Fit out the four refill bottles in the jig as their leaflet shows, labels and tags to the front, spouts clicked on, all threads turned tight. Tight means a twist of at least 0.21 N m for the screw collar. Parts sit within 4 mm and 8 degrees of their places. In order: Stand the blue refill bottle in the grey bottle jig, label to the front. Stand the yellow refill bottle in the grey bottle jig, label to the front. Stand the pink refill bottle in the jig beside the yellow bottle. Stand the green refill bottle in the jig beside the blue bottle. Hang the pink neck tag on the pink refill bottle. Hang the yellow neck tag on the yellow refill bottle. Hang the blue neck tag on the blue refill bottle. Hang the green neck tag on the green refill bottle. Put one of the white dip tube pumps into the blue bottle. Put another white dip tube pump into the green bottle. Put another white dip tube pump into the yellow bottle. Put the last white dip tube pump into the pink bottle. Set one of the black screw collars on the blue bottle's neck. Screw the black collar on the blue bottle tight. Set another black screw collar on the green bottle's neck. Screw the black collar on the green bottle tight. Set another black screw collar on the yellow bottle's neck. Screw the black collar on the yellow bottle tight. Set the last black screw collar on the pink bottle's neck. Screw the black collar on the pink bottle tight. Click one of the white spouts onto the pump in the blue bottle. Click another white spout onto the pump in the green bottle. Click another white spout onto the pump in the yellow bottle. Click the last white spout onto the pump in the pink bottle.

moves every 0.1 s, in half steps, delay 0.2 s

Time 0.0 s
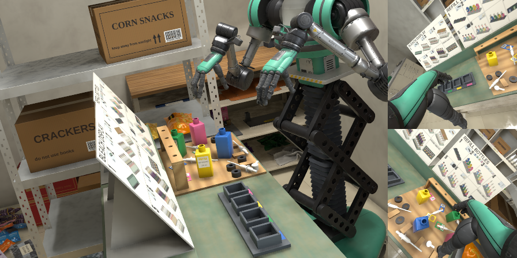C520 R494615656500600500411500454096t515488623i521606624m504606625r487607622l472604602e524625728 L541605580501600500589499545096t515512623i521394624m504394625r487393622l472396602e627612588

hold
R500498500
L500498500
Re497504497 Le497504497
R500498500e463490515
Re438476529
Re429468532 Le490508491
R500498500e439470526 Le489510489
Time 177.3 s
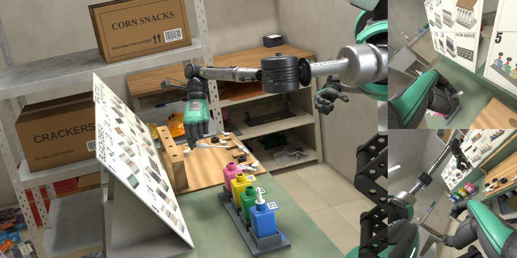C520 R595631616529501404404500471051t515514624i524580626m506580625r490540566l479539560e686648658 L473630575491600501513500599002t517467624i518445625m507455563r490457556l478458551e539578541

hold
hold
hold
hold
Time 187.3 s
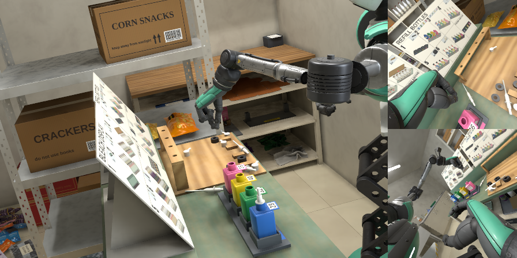C520 R596631614529501404404500471051t515514624i524580626m506580625r490540566l479539560e687648654 L491619577504600501596496472000t514460625i517449626m507456572r490459564l479461558e559575498

Li500499500r500500501
Lm500500502l500500501
Lt501497499i500498500r500500501l500500501
Lr500500501l500500501
Lm500500501
hold
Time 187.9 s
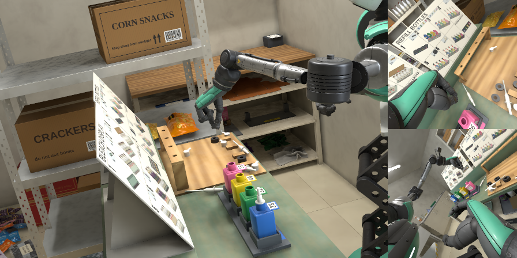C520 R595631614529501404404500471051t515514624i524580626m506580625r490540566l479539560e687648654 L491619577505600501596496472000t514461625i518450625m506456573r490459565l479461559e559575498

hold
hold
hold
hold
hold
hold
hold
hold
hold
hold
hold
hold
hold
hold
hold
hold
hold
hold
hold
hold
hold
hold
hold
hold
hold
Lt501497499
hold
hold
hold
hold
hold
Lm500500499
hold
hold
hold
hold
hold
hold
hold
hold
hold
hold
hold
hold
hold
hold
hold
hold
hold
hold
hold
hold
hold
hold
hold
hold
hold
hold
hold
hold
hold
hold
hold
hold
hold
hold
hold
hold
Li500498500
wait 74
L501500502
L505506513500496500500t501500499i500495501
L508516527500494500500t501509500i499486502m500500501
L517532549501488502500t500518500i498476502
L524546572501482502500t500518500i498475501l500500501
L531558595501476502500
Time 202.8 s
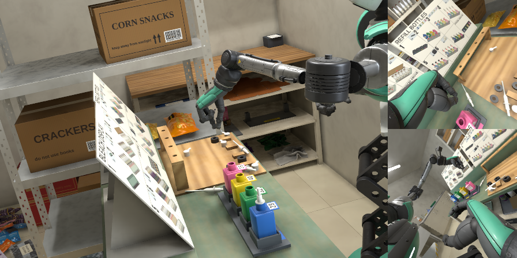C520 R595631614529501404404500471051t515514624i524580626m506580625r490540566l479539560e687648654 L492621581504600502597496475000t515465624i517445627m506456574r490459566l479461559e557575501

L534566607501472502500i499495498e442496594
L538570612501470502500t500501500i499501499
L538568612499470503500
L538568612501470502500t501499500
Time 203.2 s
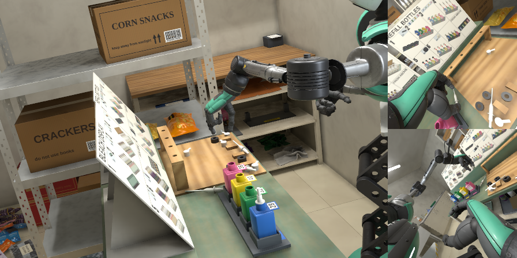C520 R595631614529501404404500471051t515514624i524580626m506580625r490540566l479539560e687648654 L497633600502600502600498492025t514481624i516425626m506456574r490459566l479461560e546575518

L536570613501470502500i500501499e469526639
L536570613501470502500
L538568612499470503500t500499500
L535562600501474502500i500501500
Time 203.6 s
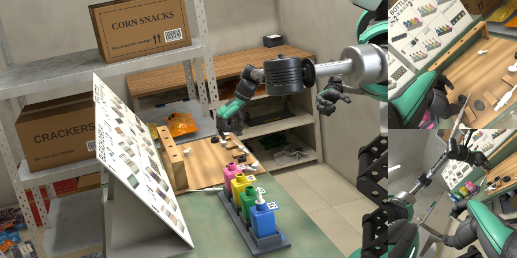C520 R595631614529501404404500471051t515514624i524580626m506580625r490540566l479539560e687648654 L503645620501600503599499510024t515480624i515426626m506456574r490459566l479461560e540579538

L530552587501478502500t500499500e518538611
L520536561501484502500
L514524540501490502500
L505510519
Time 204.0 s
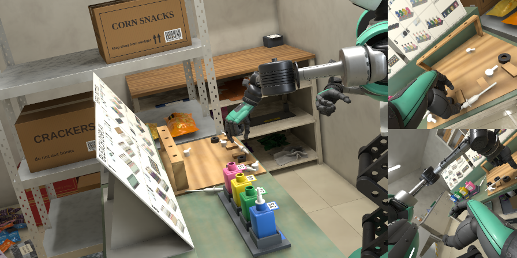C520 R595631614529501404404500471051t515514624i524580626m506580625r490540566l479539560e687648654 L510658641499600502596500529022t515479624i515427625m506456574r490459566l479461560e540587564

L503504507
hold
hold
L500520500t500495500i500505500
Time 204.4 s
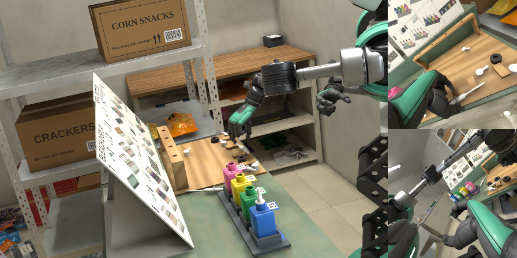C520 R595631614529501404404500471051t515514624i524580626m506580625r490540566l479539560e687648654 L512661646498600502594501533022t515479624i515428625m506456574r490459566l479461560e542590571

L498538501
L499544503498498501500
L499534503t500496500i500505500
L501520502t500496500i500505500
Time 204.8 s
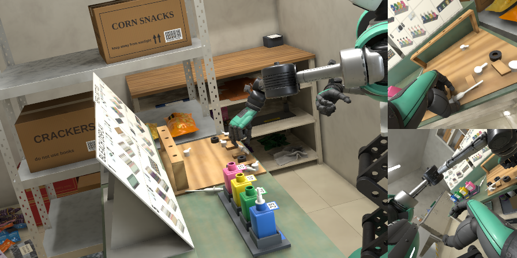C520 R595631614529501404404500471051t515514624i524580626m506580625r490540566l479539560e687648654 L511666646498600502594501533016t515475624i515432625m506456574r490459566l479461560e543592572

Lt500496500i500505500
Lt500496500i500505500
Lt500496500i500505500
Lt500496500i500505500
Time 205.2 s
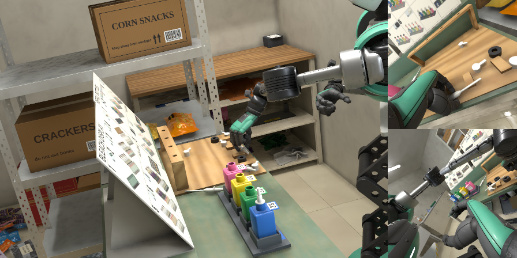C520 R595631614529501404404500471051t515514624i524580626m506580625r490540566l479539560e687648654 L511670647498600502594501534009t515471624i516437625m506456574r490459566l479461560e544595573

Lt500496500i501505500
Lt500498500
Lt500494498i501506498l500500499
Lt501488496i502512495m500500497r500500497l501500497
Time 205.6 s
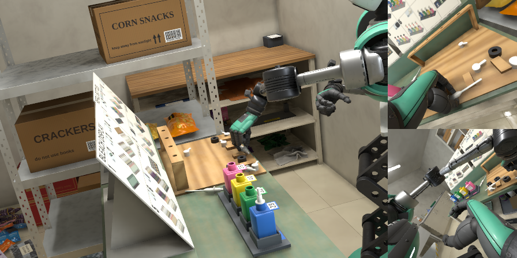C520 R595631614529501404404500471051t515514624i524580626m506580625r490540566l479539560e687648654 L511670647498600502594502534004t515468625i516441626m506456574r490459566l479461560e544595573

Lt502483494i503516493
Lm500500497
L500498500t502483494i502516494m500500497r500500497l501500497
L500494500m500500497
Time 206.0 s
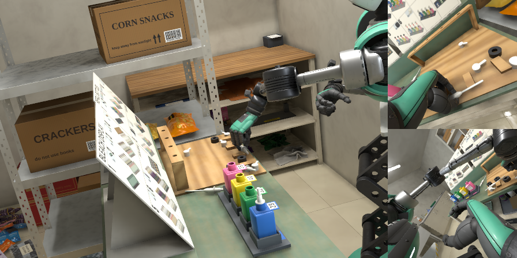C520 R595631614529501404404500471051t515514624i524580626m506580625r490540566l479539560e687648654 L511670647498600502594502534002t515466624i518443625m506456571r490460563l479461557e544595573

L497486499m500500497r500500497
L496476500500502500500m500500497r499500497l500500498
L485470500497504499500e497478497
L467468498495506498500m500500497r500499497l500499498e498476501
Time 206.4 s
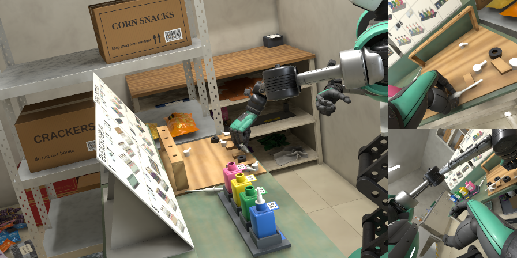C520 R595631614529501404404500471051t515514624i524580626m506580625r490540566l479539560e687648654 L511667647498600502594502533002t515466624i516443625m506456568r490460560l480461554e543594573

L445476498490508497500
L428492498488512496500m500500497l500499499
L426512499485514495500
L435526498488512496500m500499498r499499499l500499499
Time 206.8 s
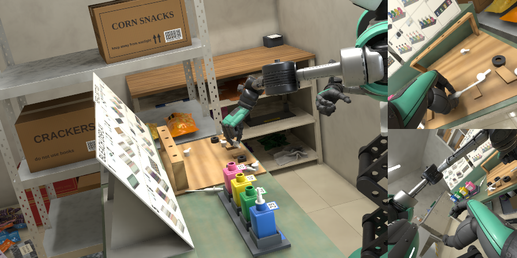C520 R596631614529501404404500471051t515514624i524580626m506580625r490540566l479539560e687648654 L503663646500600497596501529002t515466624i516443625m507456565r491459557l479460552e543591573

L456532498491508499500
L475526497496504501500
L491520499r500498499l500499499
L496512501
